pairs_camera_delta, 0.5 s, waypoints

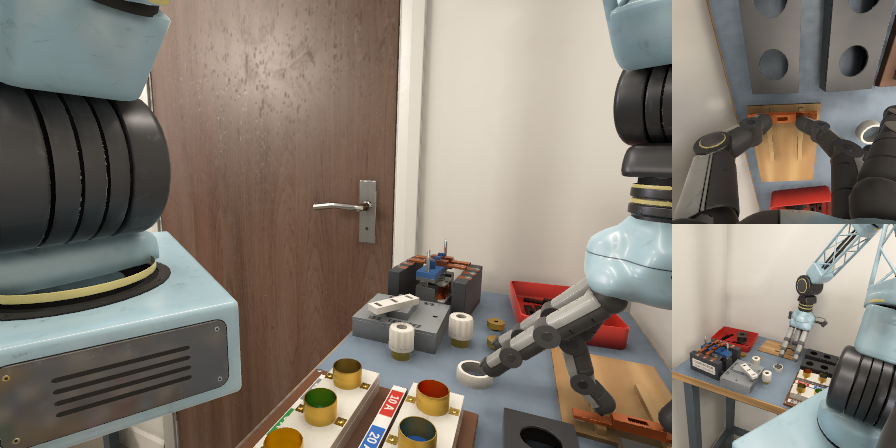R 285 168 349, -2 98 17, -85 -10 51, 31, tips 0 -28 175, 30 125 157, 0 26 178, -30 122 159. Camera 264, 0 -99 -17

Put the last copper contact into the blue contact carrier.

position x=+0 y=+0 z=+0 rotation rx=+0.0 ry=+0.0 rz=+0.0 grip=-7 thumb thumb_x=+0 thumb_y=+0 thumb_z=+0 index index_x=+0 index_y=+0 index_z=+0 middle middle_x=+0 middle_y=-8 middle_z=+0 ring ring_x=+0 ring_y=+3 ring_z=-3
